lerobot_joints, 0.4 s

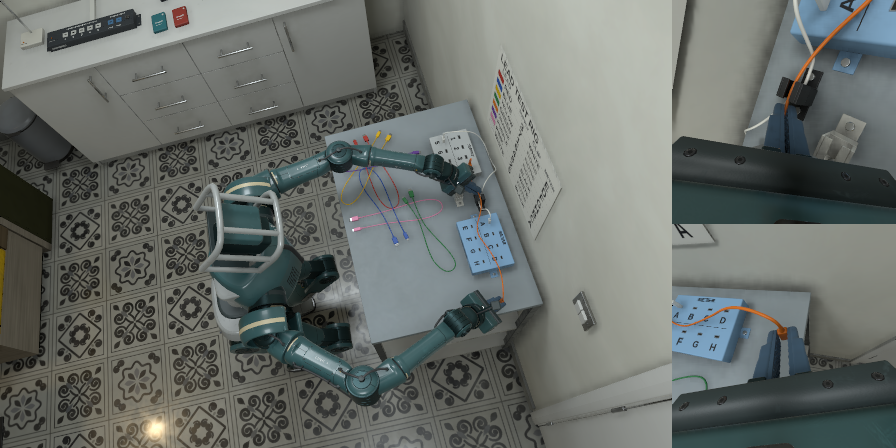R joints 104 44 -111 72 -83 33 9, 708 -265 109, 71 27 -65, 35 -94 -2, 11. L joints 87 15 -93 39 -91 41 -63, 770 136 38, 65 -25 -72, -76 -13 -64, 2. Torso joints 254. Base. Camera 402 -608 1699, -7 41 -91, 97 -19 -16
{"right_j1.pos": 103.9, "right_j2.pos": 43.8, "right_j3.pos": -111.3, "right_j4.pos": 71.7, "right_j5.pos": -82.7, "right_j6.pos": 32.8, "right_j7.pos": 8.8, "right_grip.pos": 10, "left_j1.pos": 87.0, "left_j2.pos": 15.4, "left_j3.pos": -93.1, "left_j4.pos": 39.3, "left_j5.pos": -91.5, "left_j6.pos": 41.1, "left_j7.pos": -62.7, "left_grip.pos": 2, "t1.pos": 253.5, "forward.pos": 0.0, "left.pos": 0.0, "turn_left.pos": 0.0}

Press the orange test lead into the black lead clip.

{"right_j1.pos": 103.9, "right_j2.pos": 43.8, "right_j3.pos": -111.3, "right_j4.pos": 71.7, "right_j5.pos": -82.7, "right_j6.pos": 32.7, "right_j7.pos": 8.8, "right_grip.pos": 0, "left_j1.pos": 86.0, "left_j2.pos": 14.6, "left_j3.pos": -92.9, "left_j4.pos": 37.6, "left_j5.pos": -91.1, "left_j6.pos": 40.4, "left_j7.pos": -64.0, "left_grip.pos": 0, "t1.pos": 253.5, "forward.pos": 0.0, "left.pos": 0.0, "turn_left.pos": 0.0}
